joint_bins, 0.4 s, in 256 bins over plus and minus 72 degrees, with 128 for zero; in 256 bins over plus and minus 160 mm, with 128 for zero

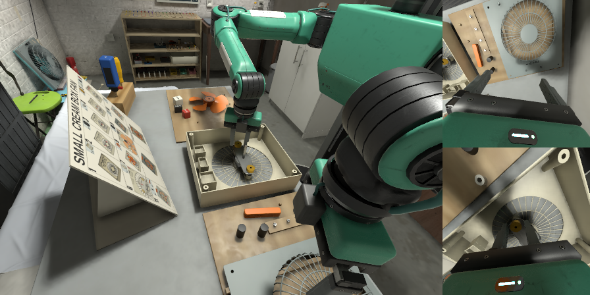R joints 91 23 -103 100 -91 77 -155, 547 -37 855, 0 0 -100, -80 60 0, 35. L joints 94 46 -83 78 90 -100 -3, 687 351 1015, 0 1 -100, 57 82 1, 110. Torso joints 583. Base. Camera 874 393 1302, -39 -64 -66, -89 45 8

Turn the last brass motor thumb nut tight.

127 128 129 128 127 129 169 44 128 128 128 128 128 128 128 255 128 128 128 128
